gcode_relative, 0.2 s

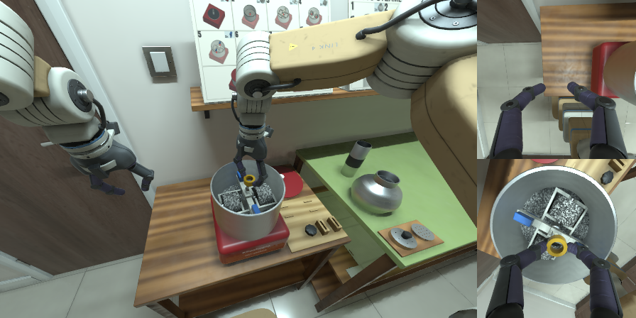R 428 -132 281, -1 0 -100, -87 -50 1, 28, tips 0 -22 146, 0 23 146. L 420 165 325, 24 2 -97, 3 -100 -2, 35, tips 0 26 146, 0 -26 147. Base. Head -14 38. Camera 112 -19 616, 76 -19 -62, -24 -97 0

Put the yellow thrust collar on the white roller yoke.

T1 G91 G1 X0.4 Y1.9 Z-19.3 A-0.1 B-0.1 C0.0 S13.2
T2 G91 G1 X0.2 Y-0.5 Z0.0 A0.0 B0.0 C0.0 S36.0
